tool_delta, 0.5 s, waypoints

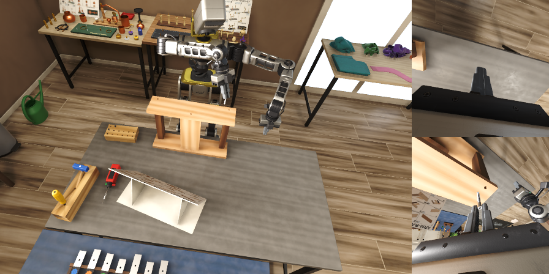R 158 751 869, 26 91 -31, 78 -1 63, 8. L 425 1010 866, 0 100 0, 100 0 -8, 0. Base. Camera 1921, 6 78 62, 100 -8 0

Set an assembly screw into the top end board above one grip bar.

R495522531498498492492 L500500500
